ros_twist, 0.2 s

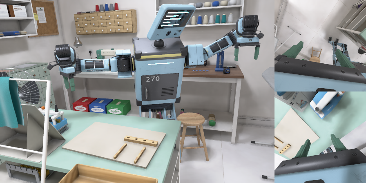R 354 -560 1131, 1 2 -100, -81 -58 -2, 70. L 315 485 1226, 0 0 -100, 0 -100 0, 110. Base. Camera 1521 -241 1460, -95 5 -31, 7 100 -5

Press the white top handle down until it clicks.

finished: true
